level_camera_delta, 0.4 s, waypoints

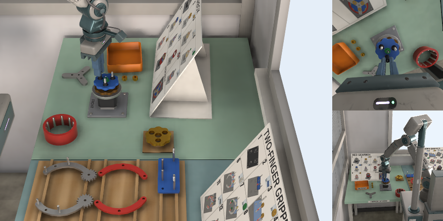R -205 980 1364, 0 100 0, -36 0 -93, 10. Base. Camera 1104, 0 64 77, 100 0 0

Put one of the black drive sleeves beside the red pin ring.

R499449496500499500498 B500500500
